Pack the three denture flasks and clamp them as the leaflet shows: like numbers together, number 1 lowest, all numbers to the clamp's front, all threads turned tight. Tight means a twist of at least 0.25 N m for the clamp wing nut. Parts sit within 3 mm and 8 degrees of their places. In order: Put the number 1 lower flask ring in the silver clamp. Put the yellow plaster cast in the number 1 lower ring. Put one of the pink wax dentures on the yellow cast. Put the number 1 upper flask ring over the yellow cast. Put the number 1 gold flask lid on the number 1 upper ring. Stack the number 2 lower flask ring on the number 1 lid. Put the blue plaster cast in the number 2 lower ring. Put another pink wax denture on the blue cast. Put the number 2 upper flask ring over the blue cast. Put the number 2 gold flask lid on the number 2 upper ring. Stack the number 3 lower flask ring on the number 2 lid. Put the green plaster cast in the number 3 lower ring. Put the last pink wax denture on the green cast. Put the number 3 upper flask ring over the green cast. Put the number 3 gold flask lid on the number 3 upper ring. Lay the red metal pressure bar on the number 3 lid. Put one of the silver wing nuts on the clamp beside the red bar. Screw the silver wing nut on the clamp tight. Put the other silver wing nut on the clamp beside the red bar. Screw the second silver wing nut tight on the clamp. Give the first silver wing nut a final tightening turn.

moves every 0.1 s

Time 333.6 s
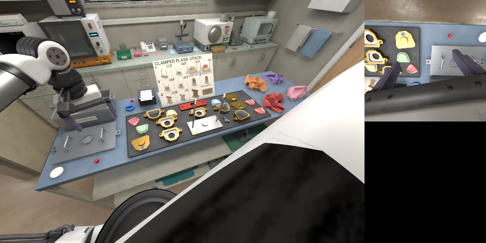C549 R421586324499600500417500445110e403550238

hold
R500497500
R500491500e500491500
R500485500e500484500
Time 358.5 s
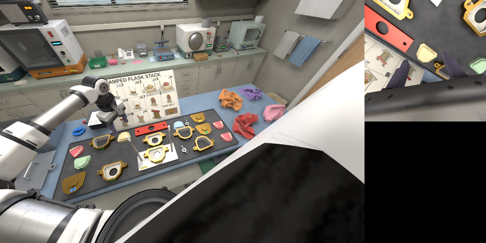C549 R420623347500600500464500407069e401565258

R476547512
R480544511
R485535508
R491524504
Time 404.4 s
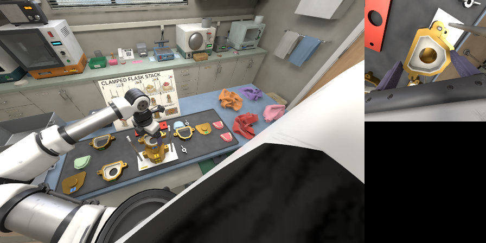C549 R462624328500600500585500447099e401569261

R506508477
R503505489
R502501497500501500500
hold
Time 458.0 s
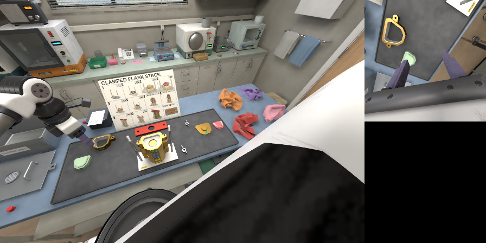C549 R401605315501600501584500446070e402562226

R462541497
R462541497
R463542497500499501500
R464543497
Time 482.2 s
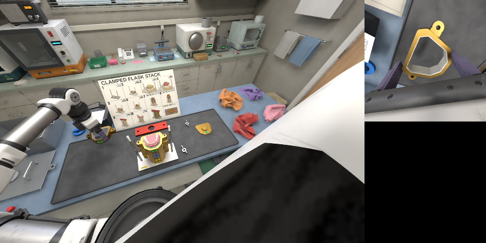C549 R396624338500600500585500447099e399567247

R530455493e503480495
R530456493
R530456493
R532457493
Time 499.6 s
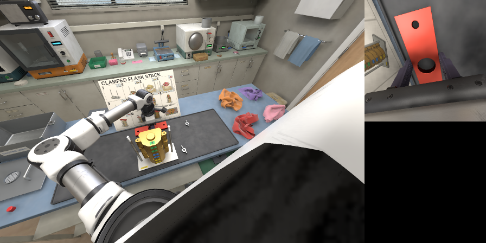C549 R454648368500600499531499405056e411581289

R503462491
R504454486
R505451484e496477490
R506452482e497478490
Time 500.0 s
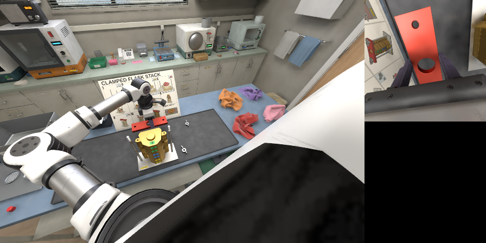C549 R455630363500600500531500405056e409572285

R507453481e497478489
R506452481
R507452480
R507454479
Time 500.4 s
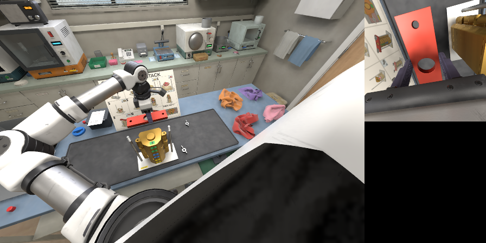C549 R458610354500600500531500405056e408562280

R508456476
R509458472
R512465466
R514474460499500501500
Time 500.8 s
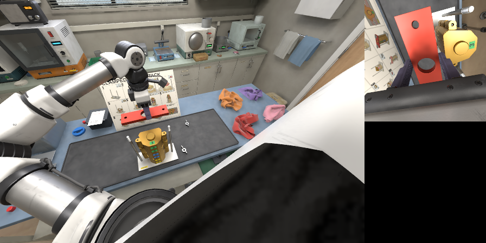C549 R462592342500600500531500405056e407553273

R514486457
R514496458
R511504467
R507508478
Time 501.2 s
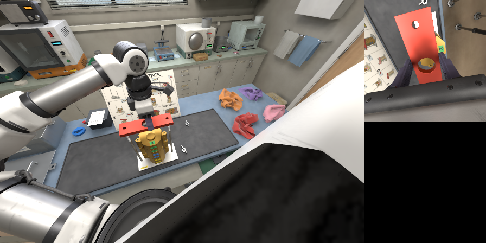C549 R468590325499600500531500405056e405551264

R504506489
hold
hold
hold
R500500500
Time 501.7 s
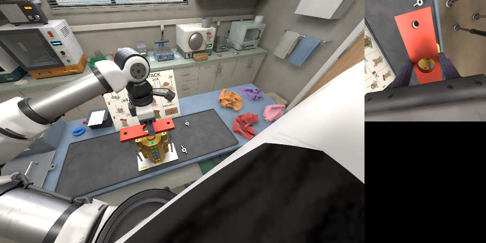C549 R469592322500600499531500405056e404552262

R500502501
R501503501499500500500
R501504500
R500504499
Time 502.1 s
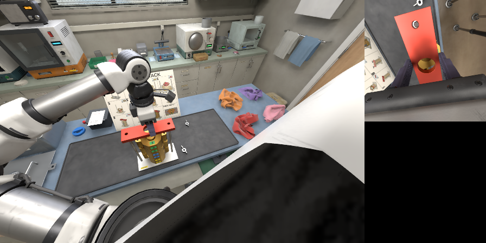C549 R469593322500600499531499405056e404553263

R500504499
R500503500
R500503500
R500504500
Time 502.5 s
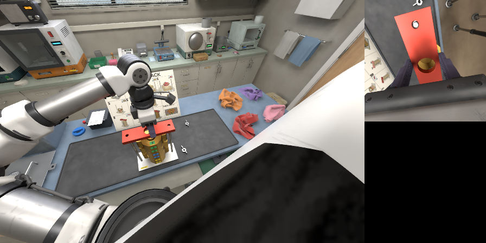C549 R469596322500600499531499405056e404554263

R500504500
R500504500
R500504500
R500503500
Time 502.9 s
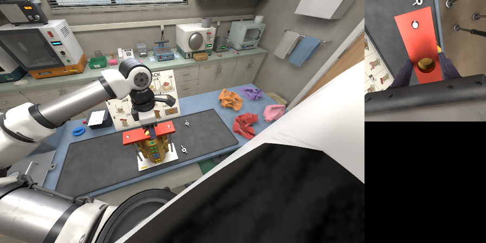C549 R469598322500600499531499405056e404555263

R500503500
R500504500
R500504500
R500504500
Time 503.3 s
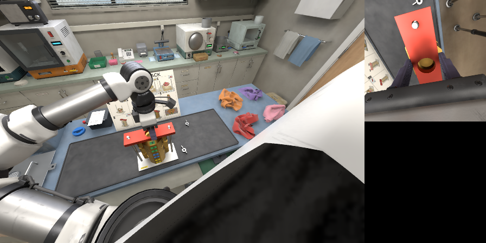C549 R469600322500600499531499405056e404556263

R500504499
R500504499
R500503500
R500503500
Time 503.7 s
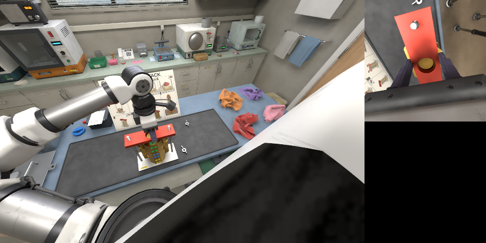C549 R469602322500600499531499405056e403557263

R500504500
R500504500
R500503500
R500502500
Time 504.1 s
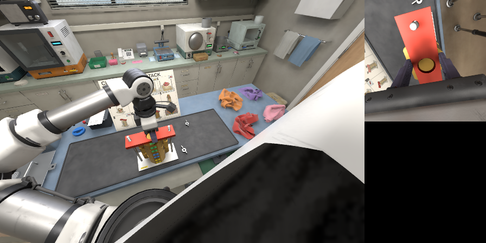C549 R469604322500600499531499405056e403558263

hold
hold
R500499500500500500500
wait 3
R500500500500500500512
hold
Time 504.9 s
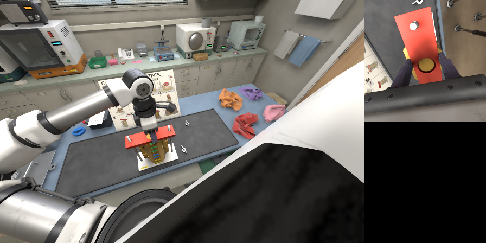C549 R469604322500600499531499405056e403558262

hold
hold
hold
hold
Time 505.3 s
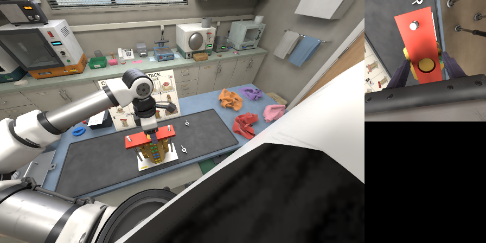C549 R469604322500600499531499405068e403558262

R500496500
R501487501499500501500
R505478506499499501500
R511470517500496500500
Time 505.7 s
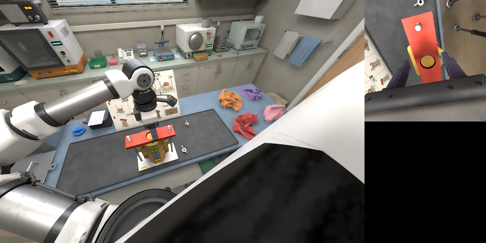C549 R470599324499600499532499405068e404554265

R517471527500491500500
R524481536500484500500
R528494540500478500500
R528506541500475501500e524490542
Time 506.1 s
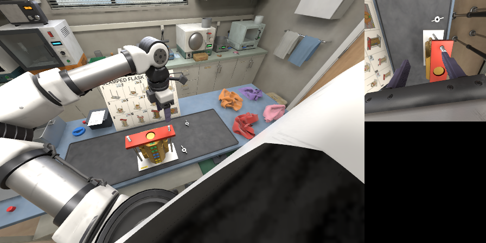C549 R481591340500600498556499417068e413544279

R527516540501473501464e521507544
R525525538501471500500e519510538
R522532534501469500500e519507532
R520537530501468500500
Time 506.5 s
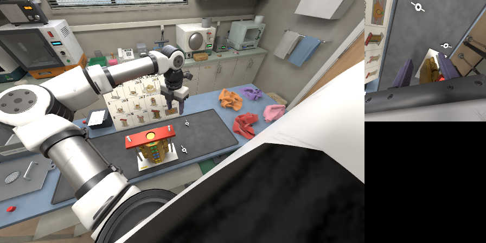C549 R492602356500600498587499450047e423546296

R519541527501469500500
R517544525501469500500
R516545524501470500500
R515545523501472500500
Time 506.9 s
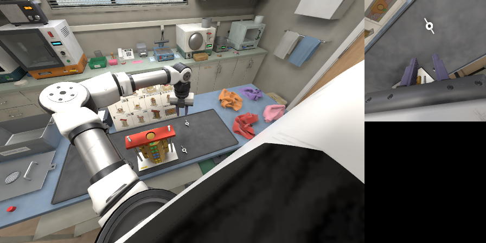C549 R500621367500600499600500493032e431551307

R515545523501474500500
R514545522501477500500
R513542518501481500500
R509533513501488500500
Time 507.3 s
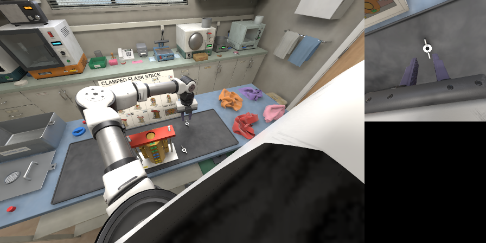C549 R506639376500600500597500525032e438560317

R505523508500494500500
R502511503500498500500
R500503500
hold
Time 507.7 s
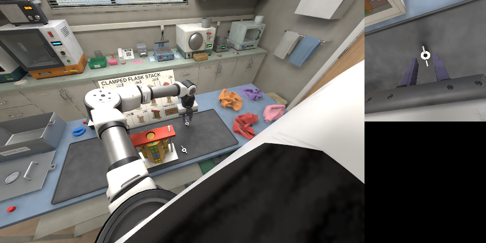C549 R506643377500600500596500528032e441563319

hold
R500510499
R501520498
R501521499
